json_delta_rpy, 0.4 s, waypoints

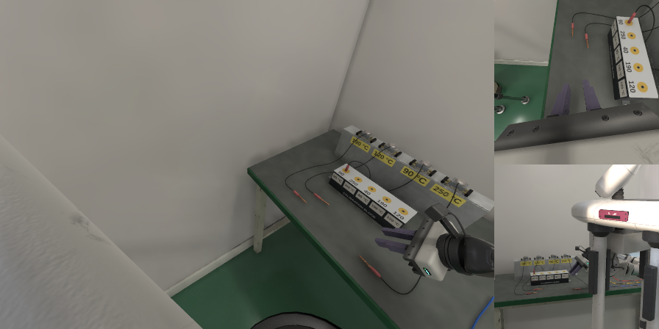R 628 -96 108, 29 62 -73, 96 -20 21, 24. Base. Camera 238 46 581, 60 41 -69, 56 -83 0

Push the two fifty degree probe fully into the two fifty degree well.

{"arm": {"position": {"x": -29.7, "y": -28.2, "z": -40.2}, "rotation": {"roll": 14.2, "pitch": 6.9, "yaw": -10.5}}}
